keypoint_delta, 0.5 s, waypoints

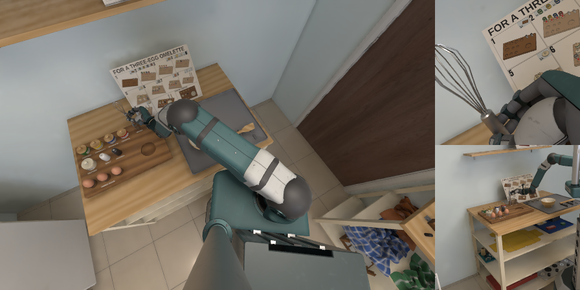R -456 722 464, -95 30 -4, -4 1 100, 10, tips 15 33 124, 21 58 125, 5 58 125. Base. Camera 1727, 0 92 39, 100 0 0

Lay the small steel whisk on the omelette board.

R500513500500499510500499490t502518494i499489496m500494498
